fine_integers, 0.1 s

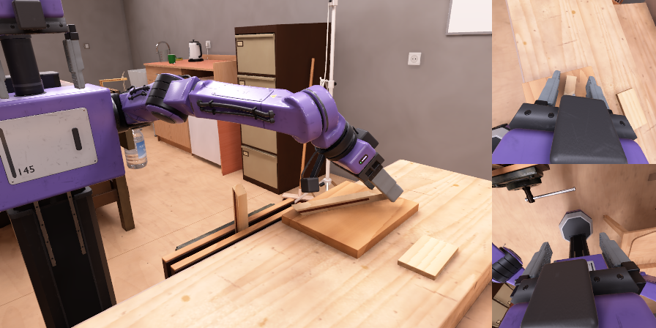R 423 -33 257, 0 0 -100, 0 -100 0, 94. L 747 415 42, 31 63 -71, 91 -40 5, 52. Camera 1036 -137 318, -73 59 -36, 64 76 -5
42299,-3301,25692,-31414,11,10,9400,74689,41459,4169,-21679,-14391,-9248,5200

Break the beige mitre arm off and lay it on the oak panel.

42273,-3340,25694,-31412,11,3,9400,73986,39923,7945,-21694,-14379,-9268,6999
